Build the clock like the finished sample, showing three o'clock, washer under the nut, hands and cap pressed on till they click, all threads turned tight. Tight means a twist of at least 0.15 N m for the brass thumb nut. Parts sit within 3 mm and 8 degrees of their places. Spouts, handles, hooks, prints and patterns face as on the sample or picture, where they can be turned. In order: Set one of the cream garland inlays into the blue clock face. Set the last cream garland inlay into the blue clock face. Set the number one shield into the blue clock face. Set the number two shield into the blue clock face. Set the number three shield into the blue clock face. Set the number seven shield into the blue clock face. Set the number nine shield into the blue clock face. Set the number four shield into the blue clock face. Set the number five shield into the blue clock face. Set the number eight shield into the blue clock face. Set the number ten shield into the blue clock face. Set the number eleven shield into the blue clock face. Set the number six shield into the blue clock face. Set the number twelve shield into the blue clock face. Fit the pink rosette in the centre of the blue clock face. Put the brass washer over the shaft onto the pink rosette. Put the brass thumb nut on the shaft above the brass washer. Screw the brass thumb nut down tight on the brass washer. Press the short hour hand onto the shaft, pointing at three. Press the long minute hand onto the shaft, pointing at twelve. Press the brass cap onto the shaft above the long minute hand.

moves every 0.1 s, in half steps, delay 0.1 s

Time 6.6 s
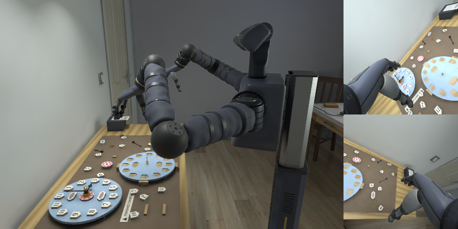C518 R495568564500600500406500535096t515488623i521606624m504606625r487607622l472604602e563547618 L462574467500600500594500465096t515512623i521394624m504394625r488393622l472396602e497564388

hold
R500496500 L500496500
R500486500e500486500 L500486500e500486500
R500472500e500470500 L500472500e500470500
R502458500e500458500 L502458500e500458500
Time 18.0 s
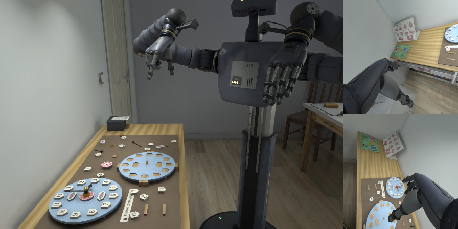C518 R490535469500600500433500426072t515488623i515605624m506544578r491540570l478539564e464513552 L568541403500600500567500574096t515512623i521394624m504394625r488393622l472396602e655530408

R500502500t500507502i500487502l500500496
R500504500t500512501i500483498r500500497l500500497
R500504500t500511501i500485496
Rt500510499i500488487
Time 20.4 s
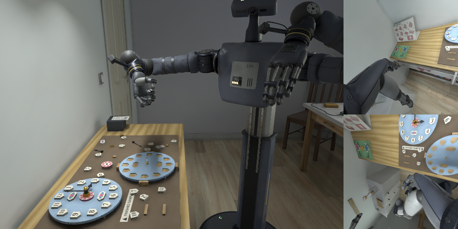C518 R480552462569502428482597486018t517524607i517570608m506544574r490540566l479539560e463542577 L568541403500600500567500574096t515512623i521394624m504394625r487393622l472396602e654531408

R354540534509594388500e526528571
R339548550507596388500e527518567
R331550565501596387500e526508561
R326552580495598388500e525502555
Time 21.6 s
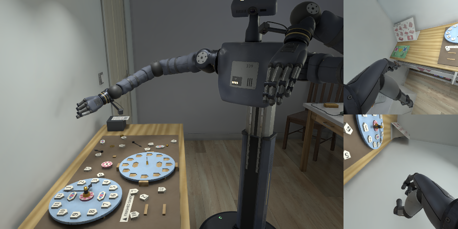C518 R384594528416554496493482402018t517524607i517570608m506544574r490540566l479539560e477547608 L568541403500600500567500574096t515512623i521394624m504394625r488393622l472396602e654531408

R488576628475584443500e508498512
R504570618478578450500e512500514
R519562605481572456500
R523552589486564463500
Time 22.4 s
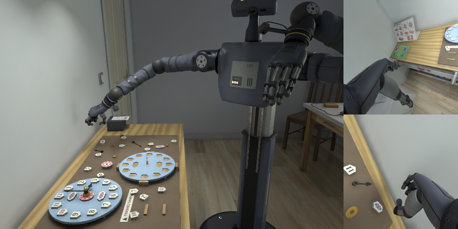C518 R391621572483594529407494463018t517524607i517570608m506544574r490540566l479539560e480543612 L568541403500600500567500574096t515512623i521394624m504394625r488393622l472396602e655530408

R514512523497520491500
R508506512499510494500
hold
hold
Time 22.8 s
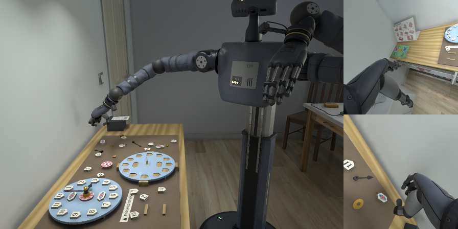C518 R394623577493596529403500476018t517524607i517570608m506544574r490540566l479539560e480543613 L568541403500600500567500574096t515512623i521394624m504394625r488393622l472396602e654531408

hold
hold
B500500504
B500500513
B500500527
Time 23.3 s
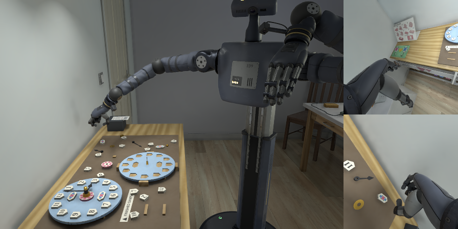C518 R394623575493596529403500475018t517524607i517570608m506544574r490540566l479539560e480544612 L569540403500600500566500575096t515512623i521394624m504394625r488393622l472396602e655531408

R501498496 L504500499 B500500540
B500500550
R503498496 L505500497 B500500559
B500500566
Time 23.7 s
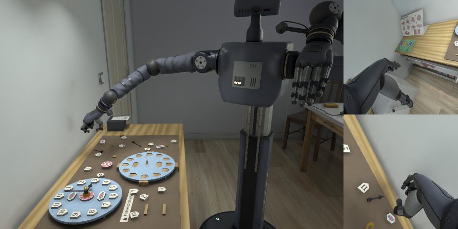C518 R390623549489596527407500463018t517524607i517570608m506544574r490540566l479539560e473544599 L586540401500600500556500583096t515512623i521394624m504394625r488393622l472396602e669530415

R500500498 L502500500 B500500572
B500500576
B500500578
L502500500 B500500577
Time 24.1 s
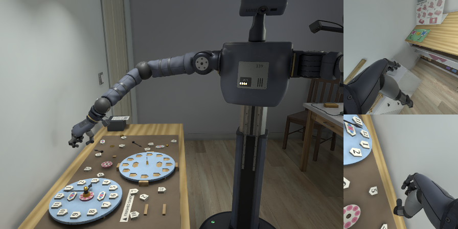C518 R393623503484596525417500444018t517524607i517570608m506544574r490540566l479539560e462545571 L616540401500600500537500593096t515512623i521394624m504394625r488393622l472396602e693531433

B500500574
B500500569
B500500562
B500500553
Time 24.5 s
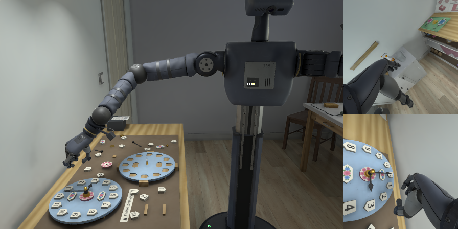C518 R405623460479595521432500427018t517524607i517570608m506544574r490540566l479539560e458545540 L645541409500600500516500599096t515512623i521394624m504394625r487393622l472396602e714531457

R500500502 L498500500 B500500543
B500500531
R497500504 B500500519
L496498499 B502500507
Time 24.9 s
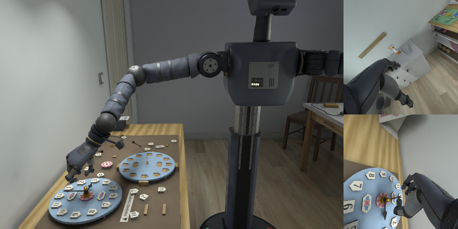C518 R416623438476595518441500420018t517524607i517570608m506544574r490540566l479539560e459544522 L660541415500600500504500600096t515512623i521394624m504394625r487393622l472396602e723531473

R497502504 B511500501
R498502502 B526500499
L499504492 B540500499
B549500499
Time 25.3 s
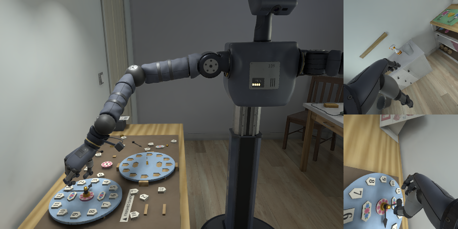C518 R415622431476596517441500419018t517524607i517570608m506544574r490540566l479539560e459543515 L660539410500600499504501600096t515512623i521394624m504394625r488393622l472396602e724531469

B549500500
B541500500
B526500500
B510500498
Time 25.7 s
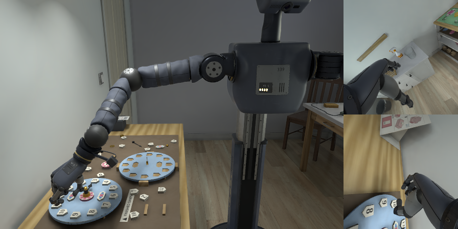C518 R415624409476595518441501419018t517524607i517570608m506544574r490540566l479539560e458543495 L659541387500600501504499600096t515512623i521394624m504394625r488393622l472396602e723531449

B501500492
B498500480
L498498502 B499500467
R496504497 L495502491 B500500455
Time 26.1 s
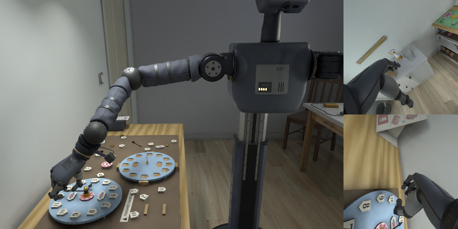C518 R411622418477596518438500422018t517524607i517570608m506544574r490540566l479539560e457543496 L655540387500600500508500600096t515512623i521394624m504394625r487393622l472396602e721531444

B501500445
L496500499 B500500436
R499498506 B500500430
L499498506 B500500426
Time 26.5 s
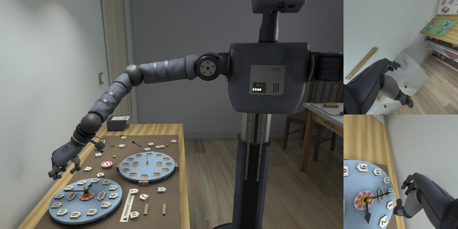C518 R398623450481595522425500433018t517524607i517570608m506544574r490540566l479539560e457543518 L632541377500600500525500597096t515512623i521394624m504394625r488393622l472396602e709531424

B500500424
R500502498 B500500423
B500500425
B500500429
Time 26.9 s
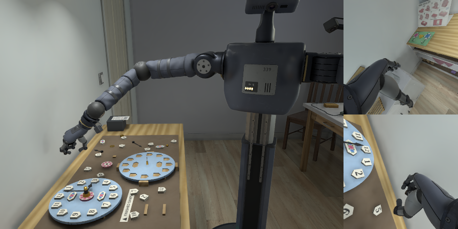C518 R389623497486596526412500452018t517524607i517570608m506544574r490540566l479539560e463542550 L601541373500600500546500589096t515512623i521394624m504394625r487393622l472396602e687531401

B500500436
R502498500 B500500444
B500500454
R501498496 B500500465
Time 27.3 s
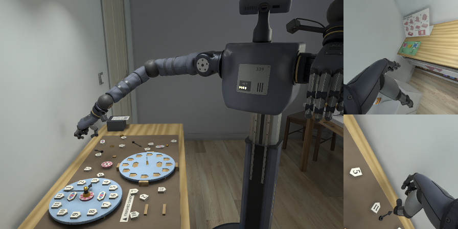C518 R391623536491596528405500469018t517524607i517570608m506544574r490540566l479539560e473542575 L576540375500600500562500579096t515512623i521394624m504394625r488393622l472396602e664531386

L503500496 B500500477
R501498496 L504500499 B500500489
R501498496
L504500499
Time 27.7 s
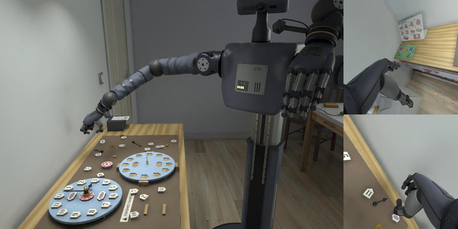C518 R393623548493596528403500475018t517524607i517570608m506544574r490540566l479539560e479543584 L568540376500600500566500575096t515512623i521394624m504394625r488393622l472396602e654531381

hold
hold
hold
R500494500
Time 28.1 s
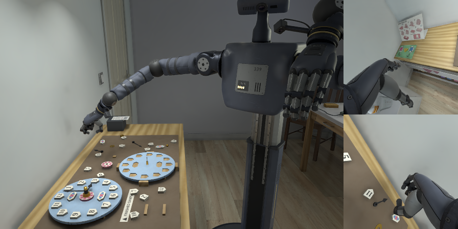C518 R393623547493596529403500475018t517524607i517570608m506544574r490540566l479539560e479543584 L568540376500600500566500575096t515512623i521394624m504394625r488393622l472396602e655531381

R500490500
R500492500
hold
hold
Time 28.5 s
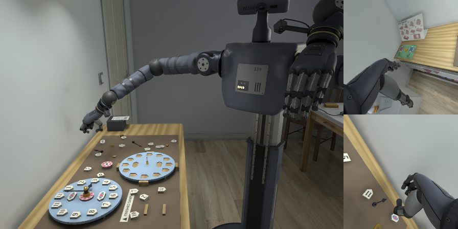C518 R393622547493596529403500475018t517524607i517570608m506544574r490540566l479539560e478542584 L569540376500600500566500575096t515512623i521394624m504394625r488393622l472396602e655531381

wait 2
R502500498
R503502496498498500500
R500506498498496500500e507516505
R500508500498496498500e509526506
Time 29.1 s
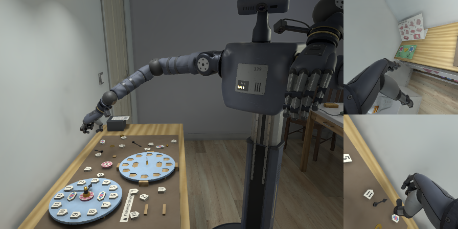C518 R393622547493596528404500474018t517524607i517570608m506544574r490540566l479539560e478542584 L568540376500600500566500575096t515512623i521394624m504394625r488393622l472396602e655531381

R501510506498496498500e509528506
R498508512e513528508
R500510524498498500500e518530513
R502508535e525528518
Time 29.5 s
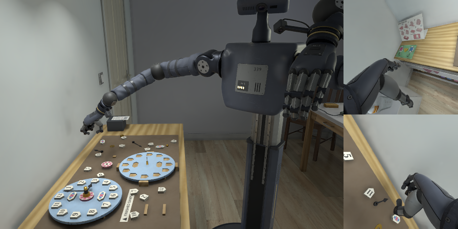C518 R393624548493596527404501471018t517524607i517570608m506544574r490540566l479539560e481548586 L568540376500600500566500575096t515512623i521394624m504394625r488393622l472396602e655531381

R502504547498500500500e527524521
R500502559500502500500e529524521
R501500567502504500500e531522521
R504496570502506502500e531516523
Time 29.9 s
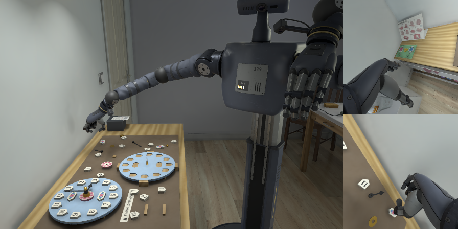C518 R393625559494596526404501472018t517524607i517570608m506544574r490540566l479539560e486554590 L568540376500600500566500575096t515512623i521394624m504394625r488393622l472396602e655531381

R505494568504504503500e529508523
R504492561504504503500e523508518
R503490551504504501500
R504494537
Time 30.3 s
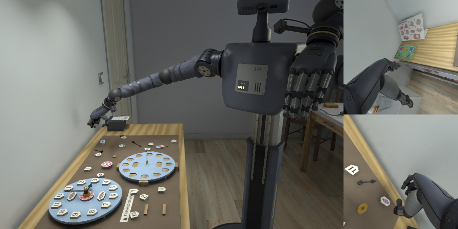C518 R394624573493596528403500475018t517524607i517570608m506544574r490540566l479539560e492556594 L569540376500600500566500575096t515512623i521394624m504394625r488393622l472396602e655531381

R501496518502502500500
hold
hold
R500510500
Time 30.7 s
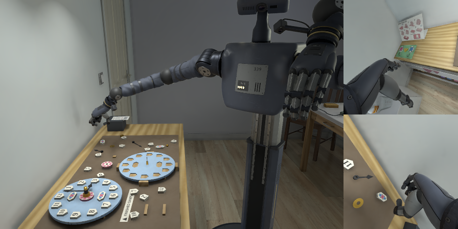C518 R394623577493596529403500476018t517524607i517570608m506544574r490540566l479539560e494557596 L568540376500600500566500575096t515512623i521394624m504394625r488393622l472396602e655531381

R500524500
R500546502
R500564502
R500572500500500502500
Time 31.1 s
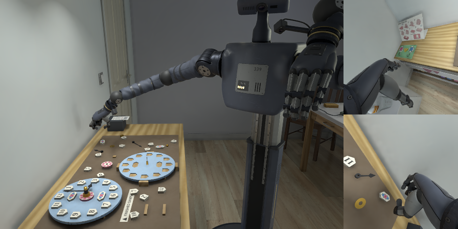C518 R394630577493595529403500476018t517524607i517570608m506544574r490540566l479539560e493558594 L569540376500600500566500575096t515512623i521394624m504394625r487393622l472396602e655531381

R502570500
R502554502
R500532500
R500514500
